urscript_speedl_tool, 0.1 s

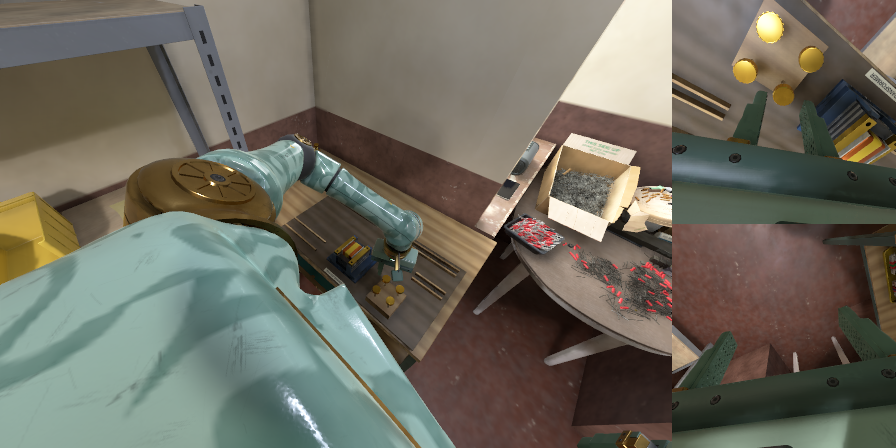R 395 462 -64, 0 100 0, -51 1 86, 110. L 155 614 357, 0 100 0, -92 0 38, 36. Base. Head 60 48. Camera 1548, 0 74 67, 100 0 0

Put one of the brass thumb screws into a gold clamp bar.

speedl(in_tool([0.000, 0.000, 0.000, 0.00, 0.00, 0.00]), a=5) # right
rq_move(0) # right
speedl(in_tool([-0.004, -0.002, 0.041, 0.00, 0.00, 0.00]), a=5) # left
rq_move(170) # left
set_base([0.000, 0.000, 0.00])
set_head([0.00, 0.00])
